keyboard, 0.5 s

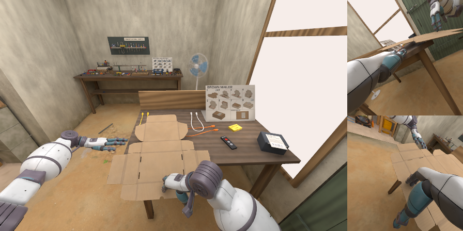R 13 600 278, 6 100 -5, -75 7 66, 119, tips 22 -14 152, 30 130 154, 6 130 155. L -413 650 580, 43 90 11, -87 44 -22, 35, tips 72 -128 92, 37 -177 119, 6 -190 126. Base. Head 0 31. Camera 1413, 0 52 85, 100 0 0

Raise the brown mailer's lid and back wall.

L> d65 w7 e4
